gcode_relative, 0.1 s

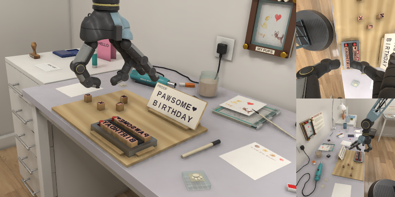R 491 -156 148, -1 0 -100, 98 -19 -1, 27, tips 0 -26 158, 30 125 157, 0 24 160, -30 124 157. Base. Camera 75 -712 399, 66 65 -38, 72 -70 5

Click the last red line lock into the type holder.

M2
